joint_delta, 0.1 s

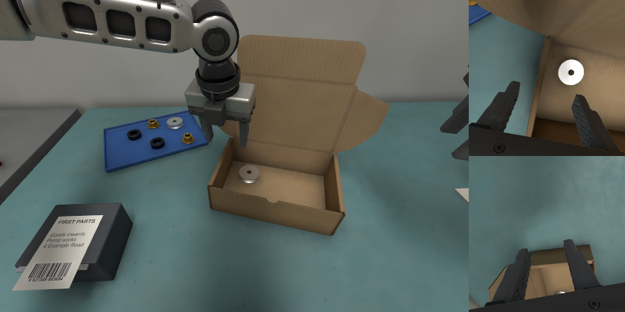R joints 113 56 -89 109 -80 99 -33, 426 -238 223, 17 -1 -99, -98 3 -17, 41. L joints 116 32 -112 102 100 -73 63, 470 111 134, 19 -2 -98, -6 -100 1, 63. Torso joints 308. Base. Head 12 42. Camera 121 18 407, 73 16 -67, 21 -98 0

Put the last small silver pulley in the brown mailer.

R500500500500500500500500 L513593482508489497392500 B500500500
